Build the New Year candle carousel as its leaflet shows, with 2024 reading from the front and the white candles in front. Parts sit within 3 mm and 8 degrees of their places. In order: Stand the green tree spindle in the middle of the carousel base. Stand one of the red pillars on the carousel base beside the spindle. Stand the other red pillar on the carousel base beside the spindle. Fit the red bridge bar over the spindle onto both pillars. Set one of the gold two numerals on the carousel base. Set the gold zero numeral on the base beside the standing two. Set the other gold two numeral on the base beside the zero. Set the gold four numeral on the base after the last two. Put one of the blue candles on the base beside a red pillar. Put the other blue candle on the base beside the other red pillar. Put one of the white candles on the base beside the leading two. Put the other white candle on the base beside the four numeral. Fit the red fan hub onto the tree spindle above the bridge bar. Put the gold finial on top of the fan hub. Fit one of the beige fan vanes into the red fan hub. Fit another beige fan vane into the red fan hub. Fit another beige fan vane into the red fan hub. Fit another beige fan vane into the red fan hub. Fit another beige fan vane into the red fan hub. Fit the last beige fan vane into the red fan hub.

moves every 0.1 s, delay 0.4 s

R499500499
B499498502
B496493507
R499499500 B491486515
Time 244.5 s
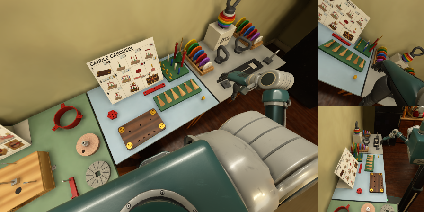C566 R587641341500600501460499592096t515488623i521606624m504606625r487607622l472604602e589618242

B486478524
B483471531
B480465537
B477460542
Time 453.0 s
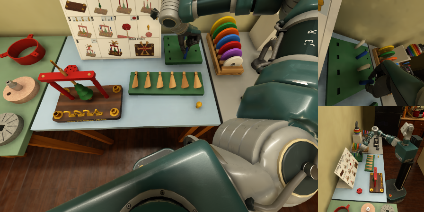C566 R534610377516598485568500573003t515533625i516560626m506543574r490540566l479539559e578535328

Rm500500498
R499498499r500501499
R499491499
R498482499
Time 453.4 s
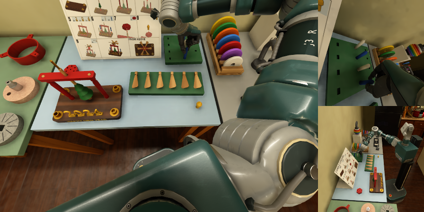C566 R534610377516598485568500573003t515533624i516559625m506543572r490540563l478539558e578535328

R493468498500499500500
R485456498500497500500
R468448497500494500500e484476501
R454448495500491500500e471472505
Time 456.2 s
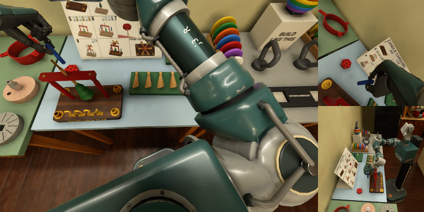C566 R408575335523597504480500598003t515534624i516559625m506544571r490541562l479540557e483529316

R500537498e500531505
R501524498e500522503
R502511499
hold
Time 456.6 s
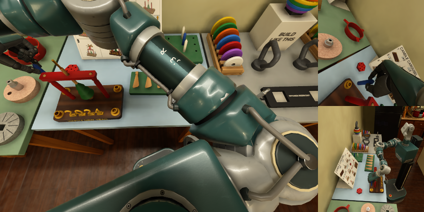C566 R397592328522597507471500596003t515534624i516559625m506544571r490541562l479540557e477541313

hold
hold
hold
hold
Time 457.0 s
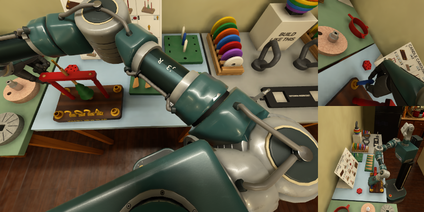C566 R398599327522597507471500596003t515534624i516559625m506544571r490541562l479540557e477546314

hold
R502499500
hold
hold
R501500499
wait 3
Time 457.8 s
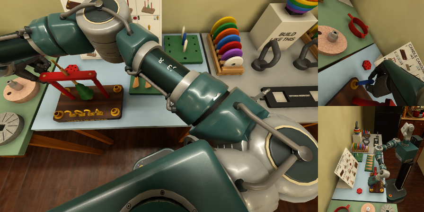C566 R398599328522597507471500596003t515534624i516559625m506544571r490541562l479540557e477546314

hold
R501499499
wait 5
R501503499
R501505498
R501506498
R501505499
R501505499
R501504499e501509501
R501503499
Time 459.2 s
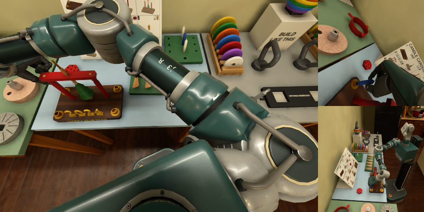C566 R398600327522597507471500596003t515534624i516559625m506544571r490541562l479540557e477547314

hold
hold
hold
hold
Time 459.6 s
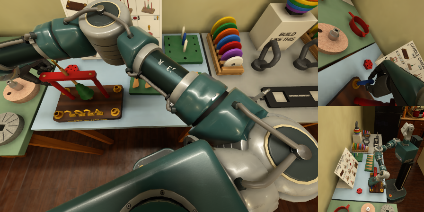C566 R398603327522597507471500596003t515534624i516559625m506544571r490541562l479540557e477550315

R501502499
R501504499
R501506499
R500505499
R500503499
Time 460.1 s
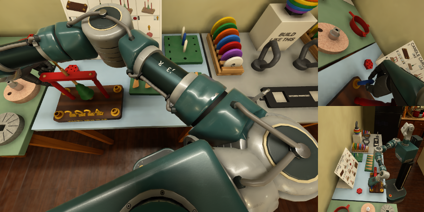C566 R398603327522597507471500596003t515534624i516559625m506544571r490541562l479540557e477550315

hold
hold
Rt500502500i500498500
Rt501500500i500499500
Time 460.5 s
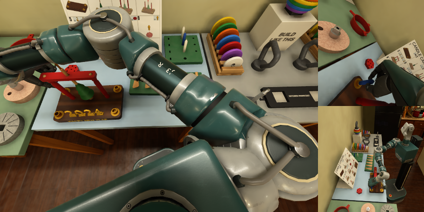C566 R398605327522597507471500596003t515534624i516559625m506544571r490541562l479540557e477552315

Rt500499500i500501500
Rt500498500i500502500
Rt500498500i500503500
Rt500497500i500503500
Ri499503500m500500501r500500501l500500501
Rm500500502r500500502
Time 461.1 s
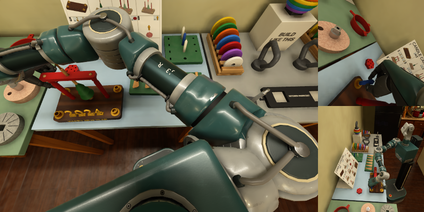C566 R398605327522597507471500596005t515532625i516560626m506543570r490541562l479540557e477552315

Rm500500502l500500502
Rm500500502r500500502
Rm500500502
Rr500499501l500499501
hold
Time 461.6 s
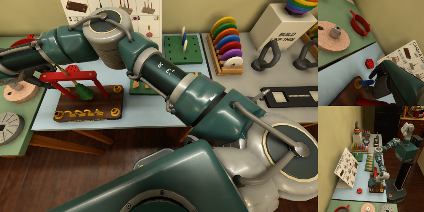C566 R398605327522597507471500596009t515529625i515564626m507543573r490541565l478540559e477552314

hold
R501492500
R501481500
R501466499
R501455499
R501448500e500471496
R501449500e500470494
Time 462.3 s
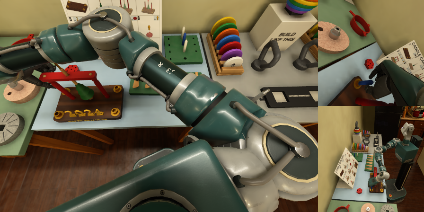C566 R398600327522597507471500596009t515529625i515564626m507543574r490540566l478539560e477550315

R501460499e499473493
R500474498e499478493
R500488499
hold
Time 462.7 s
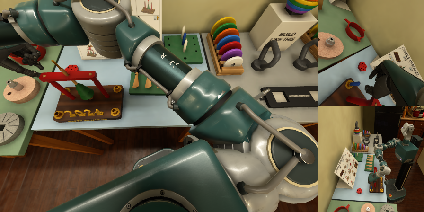C566 R398582328521597507471500596009t515529625i515564626m507543574r490540566l478539560e477539313

R501500500
hold
B500501499
B499506491
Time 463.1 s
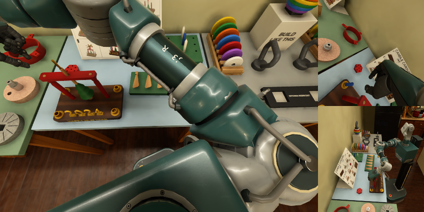C566 R398575327521597507471500596009t515529625i515564626m507543574r490540566l478539560e477533312

B498516476
B498528458
B497539444
B497545435
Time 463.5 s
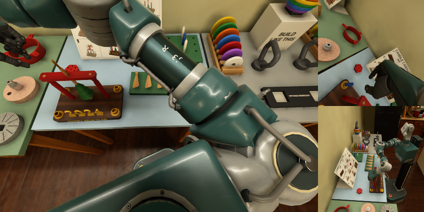C566 R398575327521597507471500596009t515529625i515564626m507543574r490540566l478539560e477533311

B497548430
B498548429
B498544434
B498537445
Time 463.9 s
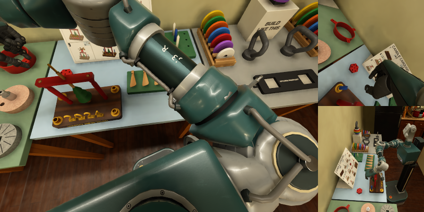C566 R398575327521597507471500596009t515529625i515564626m507543574r490540566l478539560e477533311

R502499499 B498527459
B499516475
hold
hold
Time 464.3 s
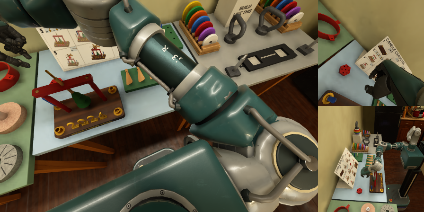C566 R398575328522597507471500596009t515529625i515564626m507543574r490540566l478539560e478533312

hold
hold
hold
hold
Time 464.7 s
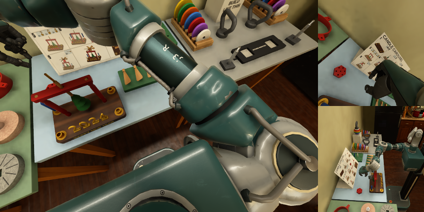C566 R398575328521597506471500596009t515529625i515564626m507543574r490540566l478539560e478533312

hold
hold
R507499505500501500500t500499500i500502500
R514499513500503501500
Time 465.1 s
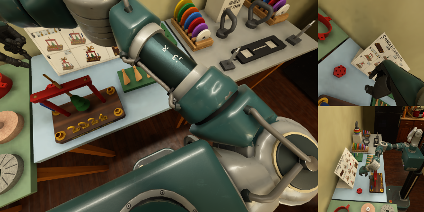C566 R398575327522597507471500596009t515529625i515564626m507543574r490540566l478539560e477533312

R526500525500505502500t500499500
R536500535499507503500
R543499542499508503500e539499531
R545498544499508503500
R545499544500509502500
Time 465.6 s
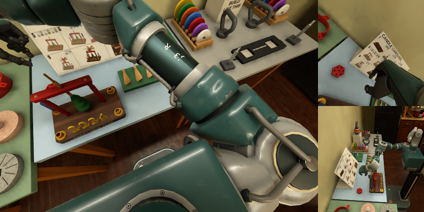C566 R402575331521598506474500596011t515528625i515565626m507544574r490540566l478539560e482533317

R545499544500509502500
R544500544500509503500e541502519
R544500544500509503500
R544499543500509503500
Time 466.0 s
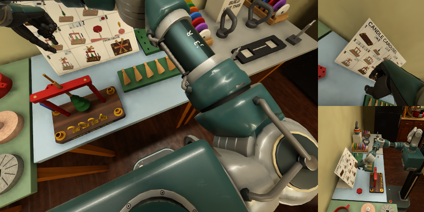C566 R418575348517599503484500599011t515528625i515566626m507544574r490540566l478539560e499533329

R544499543500508502500
R544499544500508502500e536503508
R544500544500509503500e533502506
R543499543501509503500
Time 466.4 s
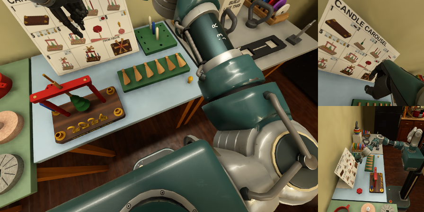C566 R437575366513599501498500600011t515528625i515566626m507544574r490540566l478539560e516535336

R543500543501509503500
R543501543501509503500
R544506544501509503500
R544519544501509503500e520512502
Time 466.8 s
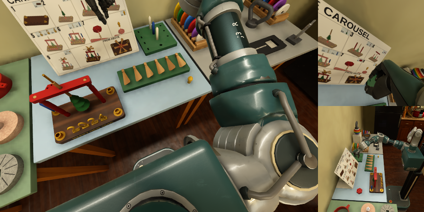C566 R455575385509600499510500600011t515528625i515566626m507544574r490540566l478539560e530536339

R543533543501509503500e517517502
R542543541501508502500e513522502
R538547537501507502500e508524502
R529538528502506502500e505521501
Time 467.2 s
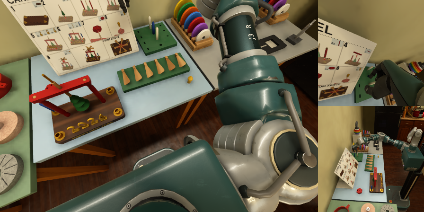C566 R473577403504600499522500597011t515528625i515566626m507544574r490540566l478539560e539540340

R518525517502504501500
R508511507
R502503501
hold
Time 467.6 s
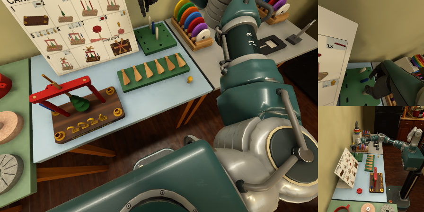C566 R490595420501600499533501594011t515528625i515566626m507544574r490540566l478539560e544548340

hold
hold
hold
hold
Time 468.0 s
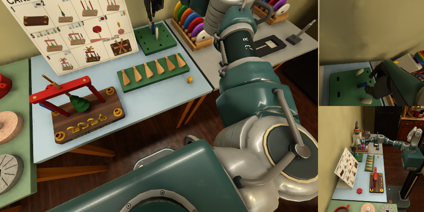C566 R494600424500600500535500594011t515528625i515566626m507544574r490540566l478539560e544550340

R498499498
hold
hold
hold
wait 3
